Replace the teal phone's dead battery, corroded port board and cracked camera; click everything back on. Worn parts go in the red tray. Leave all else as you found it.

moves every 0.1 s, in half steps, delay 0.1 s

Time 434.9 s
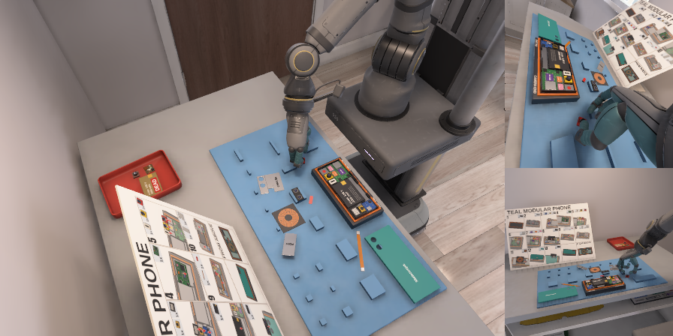C554 R523657374516599500458507409008t515524591i515554592m505536561e582570435

R499492503499548503500
R500492500499548503500
R500492500499548503500
R500492500499548503500
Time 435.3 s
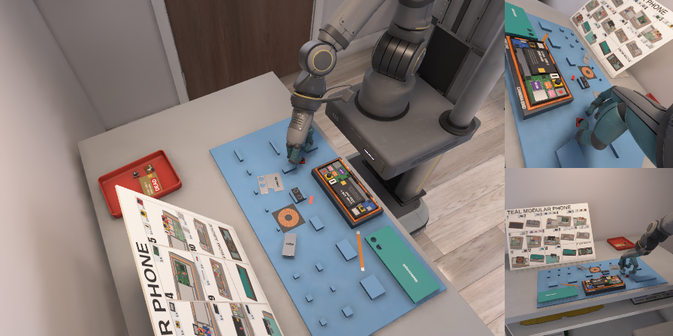C554 R523656374514599495435506424008t515524591i515554592m505537562e586570439

R498492501497548503500
R498492501497548503500
R499492503499548503500
R501492502501548502500
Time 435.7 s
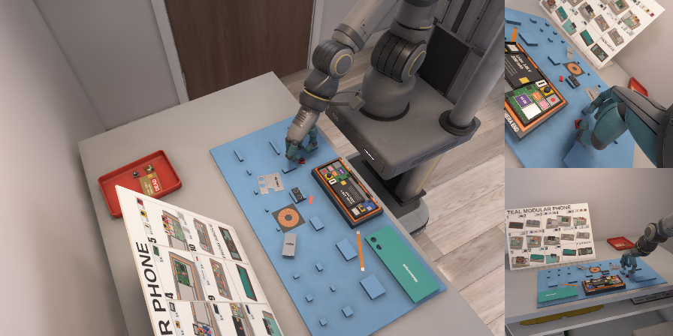C554 R523655374511599490417504444008t515525591i515554592m505537562e592570439

R500492500501548502500
R500492500501548502500
R498492501499548504500
R498492501499550504500
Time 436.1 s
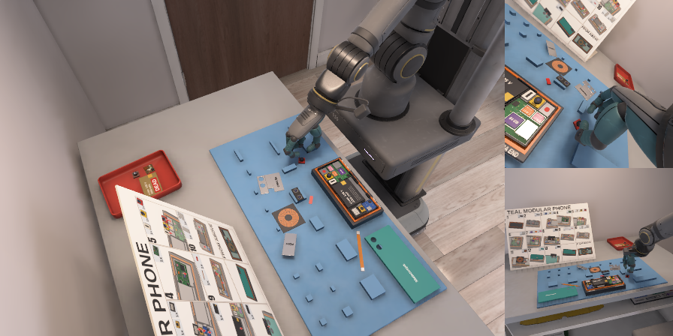C554 R523654374506599488404502471008t515525591i515554592m505537562e598571434

R498494501499550504500
R500494500501548502500
R500502500501540502500e508504474
R500508500501532502500
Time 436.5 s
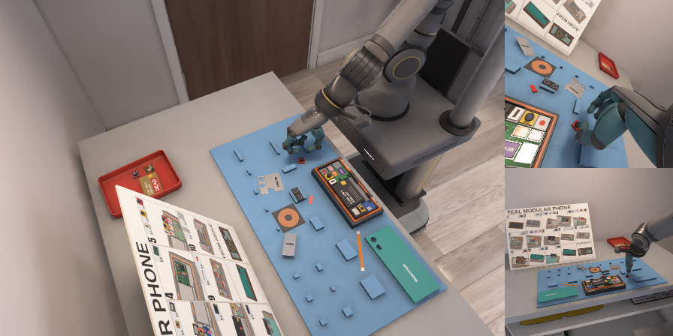C554 R523653374501599488400500498008t515525591i515554592m505537562e603572429

R498510501
R498506501500510500500
hold
hold
